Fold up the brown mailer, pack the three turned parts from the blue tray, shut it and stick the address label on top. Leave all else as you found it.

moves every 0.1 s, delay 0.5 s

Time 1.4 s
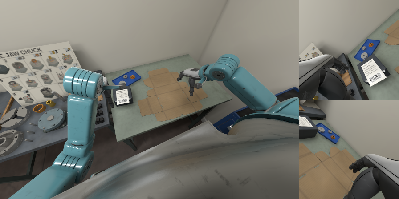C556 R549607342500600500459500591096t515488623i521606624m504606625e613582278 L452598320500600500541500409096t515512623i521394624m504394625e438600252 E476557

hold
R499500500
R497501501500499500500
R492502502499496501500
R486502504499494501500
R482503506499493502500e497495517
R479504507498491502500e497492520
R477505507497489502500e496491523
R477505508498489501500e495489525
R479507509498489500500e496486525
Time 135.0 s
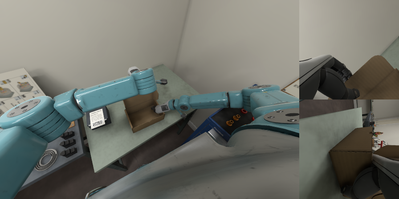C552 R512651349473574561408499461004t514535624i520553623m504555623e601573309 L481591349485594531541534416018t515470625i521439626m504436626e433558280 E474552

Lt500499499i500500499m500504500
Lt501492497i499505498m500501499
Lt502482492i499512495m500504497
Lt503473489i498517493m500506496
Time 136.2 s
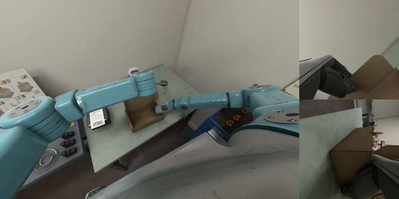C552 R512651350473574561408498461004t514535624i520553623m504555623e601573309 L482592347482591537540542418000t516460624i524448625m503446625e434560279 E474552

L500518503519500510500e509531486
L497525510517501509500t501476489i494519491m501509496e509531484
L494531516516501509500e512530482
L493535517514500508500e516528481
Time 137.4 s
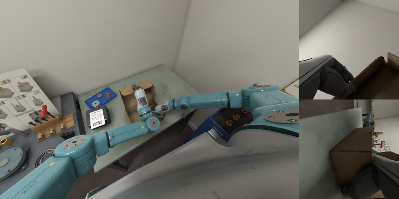C552 R512651350473574561408499461004t514535624i520553623m504555623e600574309 L481606351460536584516593468000t515459624i521447626m504446625e446589265 E474552

L507486486488500495500t503481493i499515494m501506497e493509491
L506485488485500493500t501493498i500505498m500502499e495506494
L506485489484500492500t500500499i499499500m500499500e498502499
L504490494488500495500t499500499i498498500m499498500
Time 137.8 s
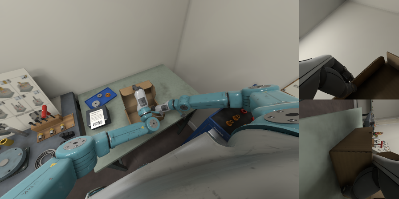C552 R512651350473574561408499461004t514535624i520553623m504555623e601573309 L482605349460538583517593466000t515459624i521447626m504446625e444590264 E474552

Lt500501499i499497500m500497500
Lt500501500i500497500m500497500
L500501501t500505500i500493500m500494500
Lt500509500i500488499m500490500
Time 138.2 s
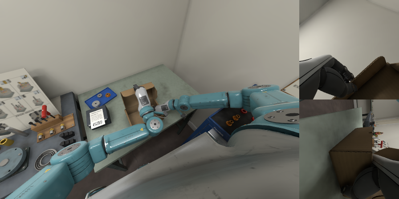C552 R512651350473574561408499461004t514535624i520553623m504555623e601573309 L485599342464555575524583450000t515461625i523447626m504447624e442593261 E474552

Li500491499m500493500
Li500496500m500496501
hold
hold
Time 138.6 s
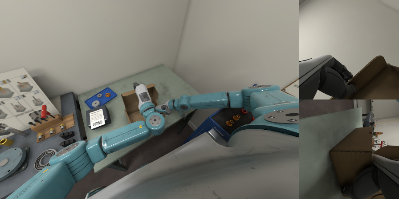C552 R512651350473574561408499461004t514535624i520553623m504555623e601573309 L485597341466562571526579444004t515462624i521443626m504443624e442592262 E474552

L500500500t500503500i500499500m500498500
L503495493497500498500i500498500
L507490486495500497500t500503500m500497500
L510487482494500497500t500503500i500497500m500497500
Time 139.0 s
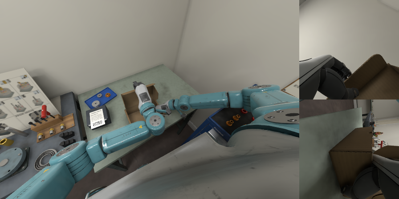C552 R512651350473574561408499461004t514535624i520553623m504555623e601573309 L486597341466561571526579445021t515471624i521434625m504435625e442592262 E474552

L509487482494500497500
L506492489495499498500
L502498497
hold
hold
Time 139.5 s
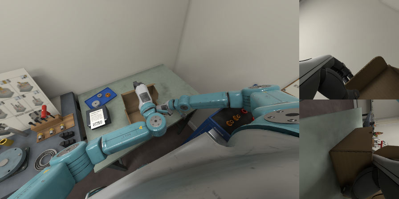C552 R512651350473574561408499461004t514535624i520553623m504555623e601573309 L488594335468566568529575440027t515474624i521432625m504432625e443593261 E474552

hold
Rt502512496i500494498m500498499 L476502500497499498500t501504500i500496500m500496500e480501497
Rt501500500i500499500m500499500 L452503499492497495500t501503500i500497500m500497500e458498497
R500507499t500499500i500501500m500501500 L438505497489496493500t500506500i500494500m500494500e449495495
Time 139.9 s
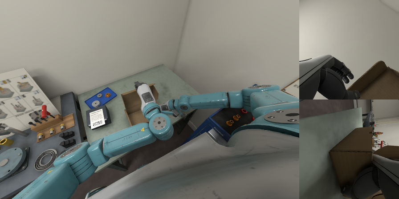C552 R512651350473574561408498461004t514535624i520553623m504555623e601573309 L490592332468570564531572437030t515475624i521431625m504431625e445593261 E474552

R501505500t500499500i500503500m500502500 L440508495488496492500t500503500i500498500m500498500e453498489
R501502501t500499499m500503500 L442511492487495491500t500506501i500495500m500495500e459502482
R501498499t500501500i500502501m500501500 L443513489485494490500t500503501i500498500m500498500e464503479
R504485493t500496500i500508502m500507501 L443515487484494490500t500505500i500495500m500495500e467502477
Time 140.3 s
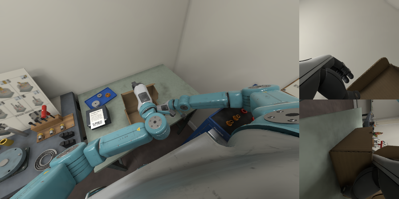C552 R512651349473574561408498461005t514534624i520553623m504555623e600573309 L480593331470574560534567435035t515478624i521428625m504428625e437593260 E474552

R507472486t501497500m500506501 L444517487484494490500t500501500i500498500m500498500e468501476
R509465482t501492500i501512501m500511501 L444517486484494490500t500504500i500496500m500496500e470499476
R509465481t501498501i501505501m500504501 L444517486484494490500t500502500i500498500m500498500e472497476
R508465481500501500500t501494501i501508501m500507501 L444517487486494491500t500504500i500496500m500496500e472495475
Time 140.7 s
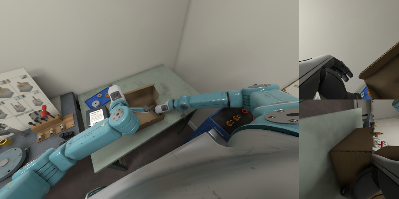C552 R512651349473575561408499461010t514531624i520555623m504557623e601573308 L456597327477587543546549426045t515483625i521423625m504423625e419593253 E474552

R510465483t501498500i500503500m500503500 L444517487488495493500t500502500i500498500m500498500
R519464494497503499500t500493500i500508500m500508500 L444517486491497495500t500504500i500496500m500496500
R528463506494505497500t500499500i500501500m500501500 L444517486494498496500t500502500i500498500m500498500
R529463516491508496500t500495500i500506500m500505500 L444516486496498497500t500504500i500497500m500497500
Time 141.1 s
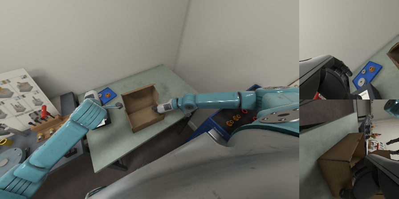C552 R516638342473574561408499461026t515526624i521566625m504567625e609568302 L433605320488597520558523422052t515487625i521420625m504419625e406593243 E474552

R523465522488510495500t500498500i500502500m501502500 L444516486497498498500
R512469531483514493500t500493500i500508500m500508500 L444516486498499499500t500504500i500497500m500497500e479487469
R501473539478518491500t500498500i500501500m500502500 L444517486498499499500i500497500
R489478545475521490500t500494500i500506500m500506500 L444517486498499499500t501503500i500496500m500496500
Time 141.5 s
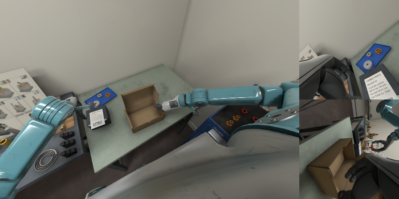C552 R523623339477577559406499465037t515521625i521572625m504573625e617554299 L410612314496600506563507423059t515490625i521416625m504416625e395590231 E474552

R481483546474523489500t500498500i500502500m500501500 L447515487498499499500
R472487542475521489500t500493500i500507500m500507500 L466510492
R464489536479518490500t500498500i500502500m500501500 L487504497t500501500
R458492524485513492500t500494500i500506500m500506500 L499500500500500500500
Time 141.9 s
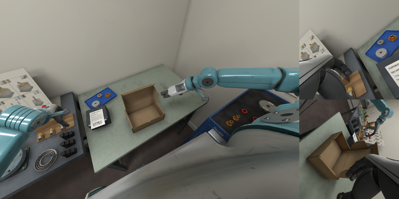C552 R530610351496590542401503483046t515517625i521578625m504578625e615550302 L387618308499600502565502424066t515494625i521413626m504413625e386585218 E474552

R455495513491509495500t500498500i500502500m500502500
R452498503496505497500t500493500i500507500m500507500e455498517
R454499498t500489500i500511500m500511500
R470500497t501484500i500515500m500516500
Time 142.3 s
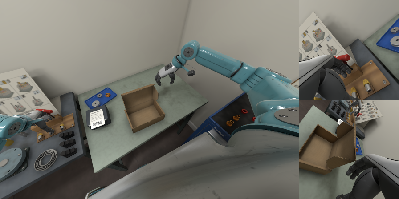C552 R520604367516598506402515509056t515512625i521583626m504582625e591564321 L372623304500600500565500424070t515495625i521410626m504410625e384582212 E474552

R489501499t501485499m500514500
Ri500507499
Ri500504499
hold
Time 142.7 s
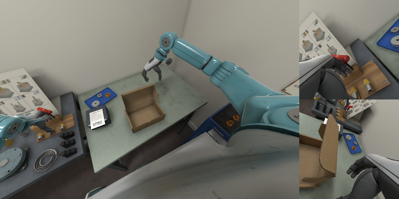C552 R501602369521598496404522515070t515505625i521590626m504590625e571564329 L372623304500600500565500424071t515496625i521410626m504410625e384582213 E474552

Ri500501500
R500500500
L500500499
hold
